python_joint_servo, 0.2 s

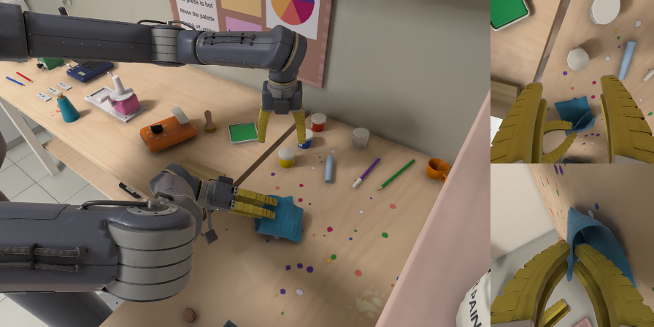R joints 79 3 -127 98 48 -115 -73, 649 13 55, 92 -11 -37, -26 52 -81, 3. L joints 66 24 -59 75 110 -129 -12, 697 190 125, 0 0 -100, 98 -17 0, 80. Camera 594 -453 697, 0 70 -72, 100 -7 -6
right.servo_j([1.371, 0.057, -2.217, 1.709, 0.843, -2.014, -1.272])
right.gripper.move(0.003)
left.servo_j([1.153, 0.425, -1.033, 1.314, 1.912, -2.246, -0.207])
left.gripper.move(0.080)

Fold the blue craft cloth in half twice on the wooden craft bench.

right.servo_j([1.395, 0.027, -2.224, 1.685, 0.815, -1.886, -1.601])
right.gripper.move(0.005)
